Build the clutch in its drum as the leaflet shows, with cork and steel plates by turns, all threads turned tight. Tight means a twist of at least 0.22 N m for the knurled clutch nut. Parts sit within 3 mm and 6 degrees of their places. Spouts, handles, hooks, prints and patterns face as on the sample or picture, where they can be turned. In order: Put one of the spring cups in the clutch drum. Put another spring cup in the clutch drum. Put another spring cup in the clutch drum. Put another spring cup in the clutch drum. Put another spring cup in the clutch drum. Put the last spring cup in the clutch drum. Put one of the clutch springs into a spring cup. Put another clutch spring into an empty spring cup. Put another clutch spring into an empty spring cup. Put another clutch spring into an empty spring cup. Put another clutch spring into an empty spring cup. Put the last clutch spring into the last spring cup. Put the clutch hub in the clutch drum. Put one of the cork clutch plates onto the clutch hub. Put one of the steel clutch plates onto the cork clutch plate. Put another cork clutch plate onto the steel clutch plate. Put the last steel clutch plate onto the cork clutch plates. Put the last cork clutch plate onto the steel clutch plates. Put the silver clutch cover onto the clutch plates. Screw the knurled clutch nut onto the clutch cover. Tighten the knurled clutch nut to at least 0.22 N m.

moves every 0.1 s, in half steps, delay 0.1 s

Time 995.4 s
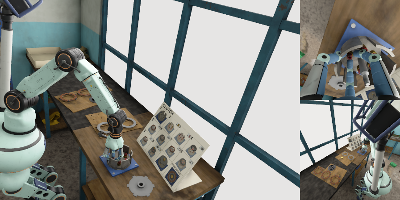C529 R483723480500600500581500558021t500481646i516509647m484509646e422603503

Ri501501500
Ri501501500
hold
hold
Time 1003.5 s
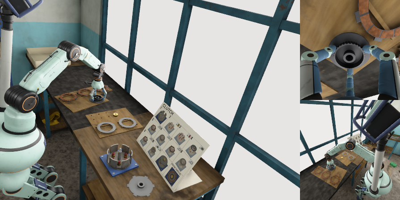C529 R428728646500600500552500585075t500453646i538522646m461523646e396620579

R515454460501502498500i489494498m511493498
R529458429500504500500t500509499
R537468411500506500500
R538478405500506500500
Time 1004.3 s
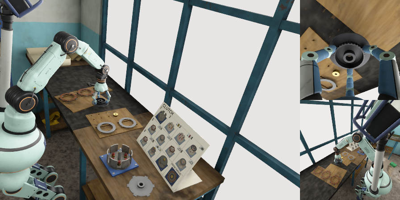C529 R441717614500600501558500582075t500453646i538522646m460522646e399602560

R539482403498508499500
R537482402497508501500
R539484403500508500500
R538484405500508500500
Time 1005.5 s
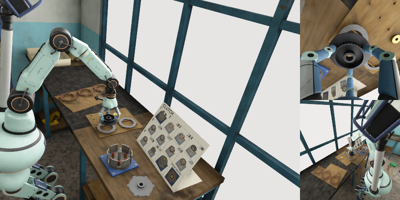C529 R466709549500600501572500569075t500453646i538522646m460522646e402590531

R539484403498508499500
R538484405498508499500
R539484403498508499500
R539484403497508501500
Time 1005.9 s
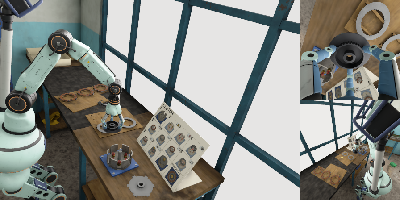C529 R475706528500600501576499565075t500453646i538522646m460522646e405591524

R541484404498506499500
R540486405500506500500
R539484403500506500500
R539486403498506499500
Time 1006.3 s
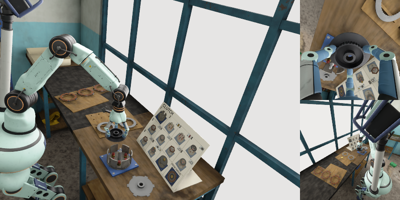C529 R484702503500600501579500561075t500453646i538522646m460522646e411594514

R535488410498506499500
R530492423
R521504448498502499500
R512516474
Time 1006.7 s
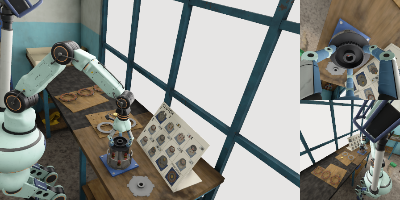C529 R490701488500600501581500558075t500453646i538522646m460522646e416597508

R505512491
hold
hold
hold
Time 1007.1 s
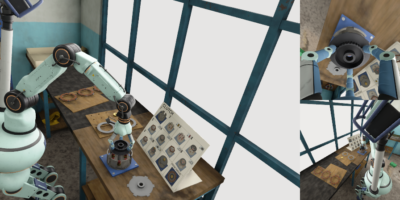C529 R491704485500600500581500558075t500453646i538522646m460522646e418599507

hold
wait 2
R499518502
R501538503497500501500
R501542503
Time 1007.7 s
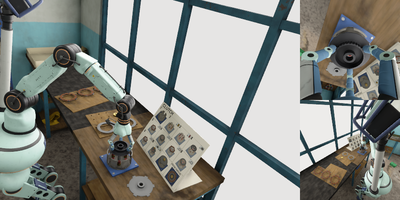C529 R491708486500600499581501558075t500453646i538522646m460522646e420601507

R499532502
R500520500
R500516500
R500512500
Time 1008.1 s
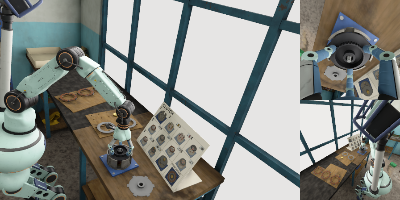C529 R492714486500600499581501558075t500453646i538522646m460522646e422603506

R500510500
R498510499
R500510500
R500508500t500508499i490493498m510493498
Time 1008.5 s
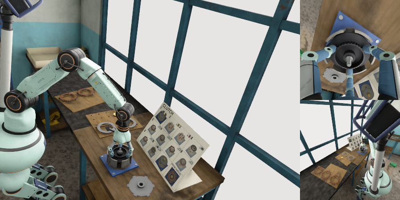C529 R492717486500600499581501558075t500453646i538522646m460522646e423605506

R499506502
hold
R500500500
hold
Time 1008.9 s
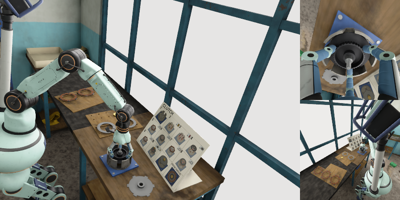C529 R492719486500600499581501558075t500453647i538521646m460522646e424605506

Rt500510499m511493498
R498496499
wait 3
R500500500t500505499i495497499m505496499
Rt500500499i499500500m500500501
Rt500498500i502501500m498501500
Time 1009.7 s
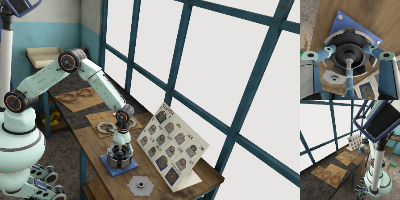C529 R492719486500600499581501558077t500452646i539522647m459523647e424605506

Rt500496500i504502500m497502500
Rt500490500i511506500m491505499
Rt500479500i520512500m482511500
Rt500471500i527516500m474516500
Rt500480501i522513500m479513500
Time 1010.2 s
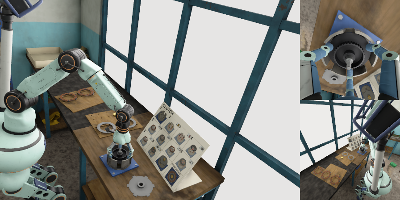C529 R492719486500600499581501558110t500435647i554531647m446530647e424605506

hold
Rt500495499
hold
Rt500498499
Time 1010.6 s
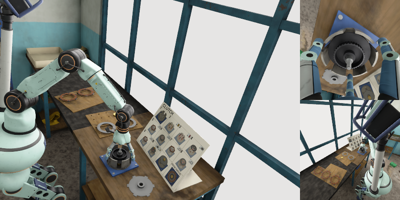C529 R491719486500600499581501558142t500420647i572541647m429541647e424605506

hold
hold
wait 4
R500488500
R500466500
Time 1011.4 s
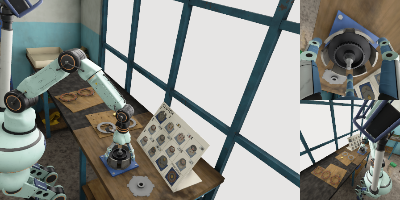C529 R491718486500600499581501558142t500418646i571541647m429541647e423605506

R488450514
R469448540
R450460564500498500500
R439482579
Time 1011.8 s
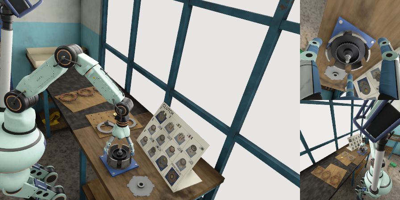C529 R488710490500600499581501558142t500418646i571541647m429541647e418599509

R434500585502498501500
R433506586502496501500
R433506586502496501500
R432506588502496501500
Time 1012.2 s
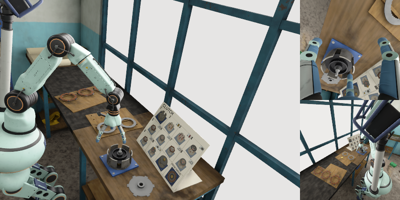C529 R473708510500600499580500560142t500418646i571541647m429541647e404590519

R433506586502496501500
R433506586
R432506588502496501500
R430508587
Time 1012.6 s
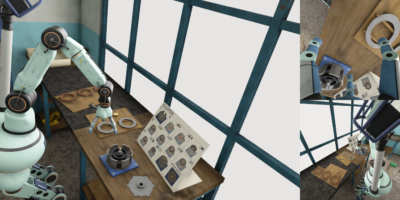C529 R458710530500600499578500562142t500418646i571541647m429541647e395585525

R434508585502496501500
R433506586502494501500
R432506588
R432506588502496501500
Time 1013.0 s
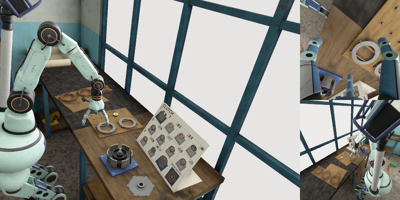C529 R443711549501600500576500565142t500418646i571541647m429541647e388583529

R435506587502496501500
R435506587502496501500
R433508586501494503500
R433508586
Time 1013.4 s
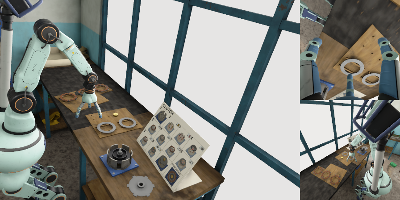C529 R428713568501600500574500567142t500418646i571541647m429541647e384583534

R434506589502496501500
R433506591502496501500
R434508589502496501500
R435508587502496501500
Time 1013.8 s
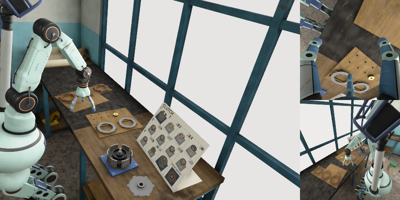C529 R413714588500600500572500569142t500418646i571541647m429541647e383585542

R435508590502496501500
R434508589502496501500
R434508589502496501500
R434506589502496501500
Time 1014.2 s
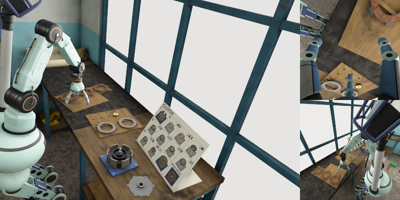C529 R400715604501600500570500571142t500418646i571541647m429541647e381588550

R433506591
R434508589502496501500
R436510586
R441512580499498502500
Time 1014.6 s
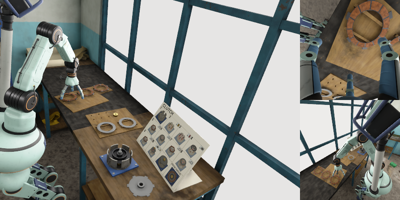C529 R386717624501600500568500573142t500418646i571541647m429541647e377594562

R452516563
R471522537502498501500
R487520516
hold
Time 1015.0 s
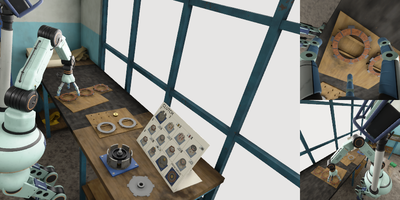C529 R375721638500600499567500574142t500418646i571541647m429541647e373601573

hold
hold
hold
hold
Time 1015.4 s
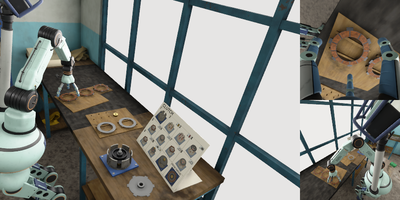C529 R375722638500600500567500574142t500418646i571541647m429541647e373601573

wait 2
R500520500
R500540500
R500542500
R498534499
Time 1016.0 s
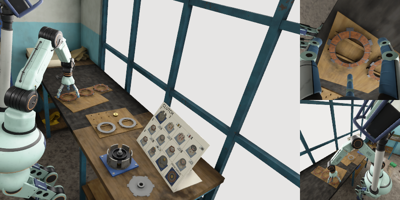C529 R375727638500600500567500574142t500418646i571541647m429541647e373604576

R498518499
hold
hold
Rt500506501i494497500m505497500
Rt500508501i496498501m503498501
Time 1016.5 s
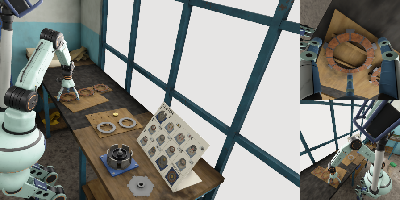C529 R375730638500600500567500574142t500418646i571541647m429541647e373605577

Rt500506502i493496502m506497502
Rt500508502i488493503m512493503
Rt500510503i484491504m516491504
Rt500510502i486493503m514492503
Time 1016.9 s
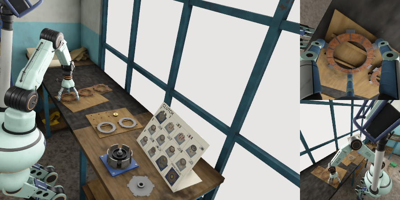C529 R375730638500600500567500574134t500425648i565537648m435537648e373605577

Ri487493503
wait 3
R500498500
R502480496
R509460487
R530460462500502500500
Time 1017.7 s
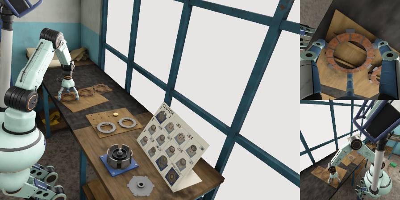C529 R375729638500600500567500574133t500425648i565537648m435537648e373604576

R551468434
R563478418500502500500m512492503
R564484414500504500500
R567488414
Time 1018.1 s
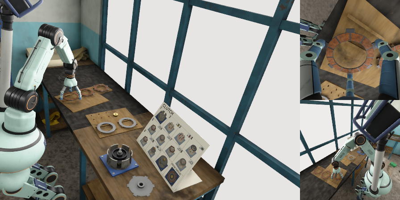C529 R384722625500600501568500573133t500425648i565537648m435537648e377596565

R567488414498502499500
R567488414498504499500
R568488412
R566488415498504499500
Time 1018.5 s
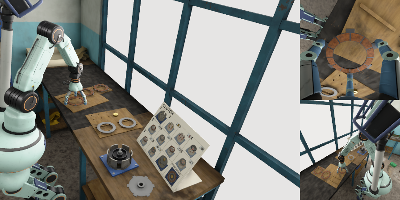C529 R399719606500600501570499571133t500425648i565537648m435537648e382589552

R567488414498504499500
R567488414498504499500
R567490414498504499500
R567490414498504499500
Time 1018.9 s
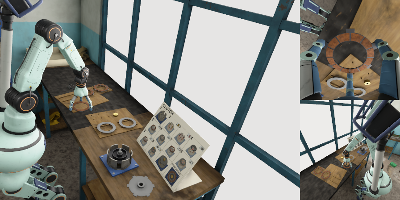C529 R416716584500600501572499569133t500425648i565537648m435537648e384585539

R568488416498504499500i488492503m512491503
R566488415498506499500
R567488414
R567490414498504499500
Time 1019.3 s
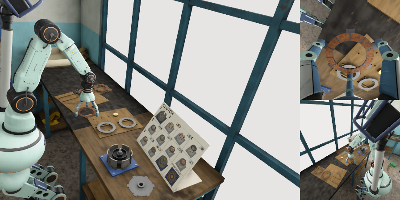C529 R429714567500600501574499567133t500425648i565536648m435536648e385583533

R569490414498504499500
R569488414498504499500
R569488414498504499500
R569490414498504499500
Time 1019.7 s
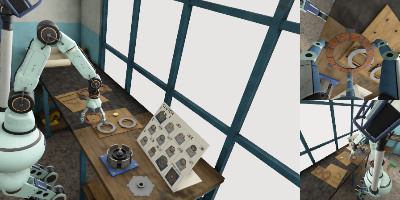C529 R443711548500600501576499565133t500425648i565536648m435536648e389584528

R572490414497506501500
R572490414
R570488413498504499500
R569488414
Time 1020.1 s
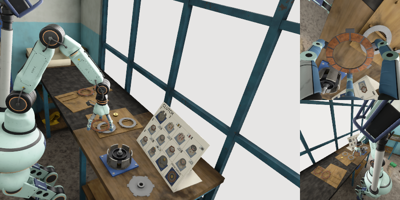C529 R460709526499600501578500562133t500425648i565536648m435536648e398587522

R569488414498504499500
R569490414498504499500
R569490414498504499500
R567490414
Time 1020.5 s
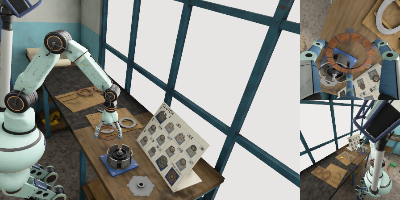C529 R473706510499600501580500560133t500425648i565536648m435536648e405590517

R566492415498502499500
R563502421
R555514432499502497500i489491503
R533528459
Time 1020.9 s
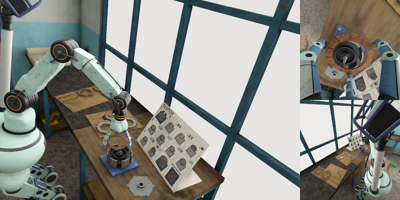C529 R487705491499600500581501559133t500425648i565536648m435536648e416597509

R510534485
R500522500
R501506503500500500500
R499500502
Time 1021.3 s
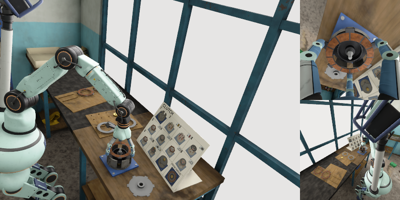C529 R491711485500600500581500558133t500425648i565536648m435536648e421602506

hold
hold
hold
hold
R500520500498502499500
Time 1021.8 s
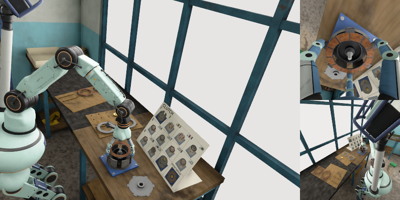C529 R491711486500600500581500558133t500425648i565536648m435536648e421602506

R500538500
R500536500498500499500i488493503
R500526500
R500518500
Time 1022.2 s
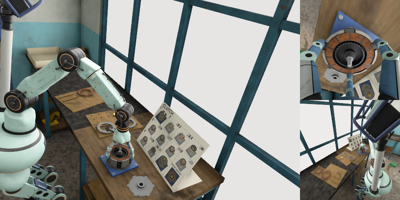C529 R491718486501600499582500558133t500425648i565536648m435536648e423604506

R500514500
R500510500
R500508500
hold
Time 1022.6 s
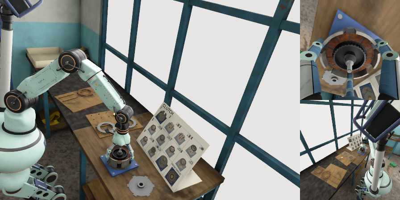C529 R491721486501600499582500558133t500425648i565536648m435536648e424606506

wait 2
Rt500508502i491494503m509494503
Rt500503501i497498501m503498501
Rt500499500i501501500m499500500
Rt500497500i502501500m498501500
Rt500497500
hold
Rt500497500i501501500m499501500
Rt500498499i502502499m498502499
Ri503503499m498502499
Rt500499499m498502499
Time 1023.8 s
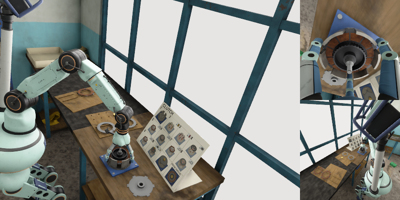C529 R491721486501600499582500558142t500419647i569538648m431539648e424606506

Ri502502499
hold
R500498500
R500488500
R500474500502500501500
R500458500m499501500
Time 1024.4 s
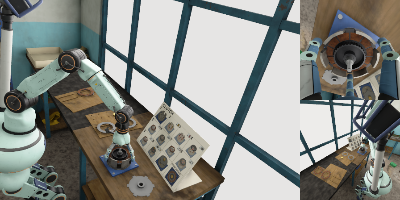C529 R491718486500600499582500558142t500418647i571541647m430540647e423604506

R500450500
R500448500
R500454500
R500472500
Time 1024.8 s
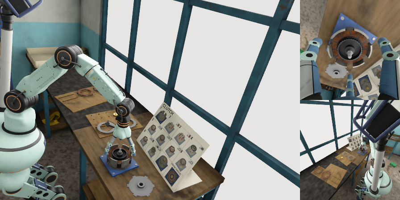C529 R491708486500600500582500558142t500418647i571541647m429541647e420601506

hold
hold
hold
R499480502t500505500i496498500m505497500
R496464512
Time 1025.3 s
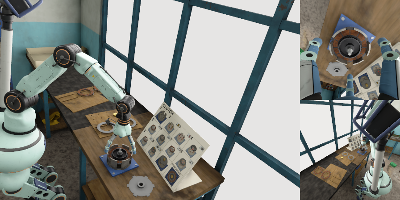C529 R491706486500600500582500558142t500418647i571541647m429541647e418599507

R483474541t500505500
R468496571t500504500i497498499m503499499
R462512587t500502501i496498501m504498501
R462520591502502501500t500513503i482489504m518490504
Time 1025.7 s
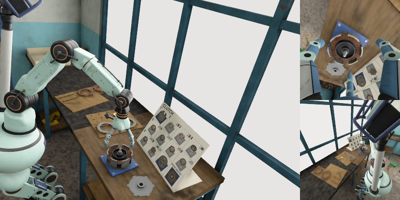C529 R488701494500600500582500558136t500424647i566538647m435538647e414596511

R462524591t500503501i494496502m506496502
R461526593t500512502i484491502m516490502
R460526595500502500500t500494498i509505497m491505497
R460526592i510506497
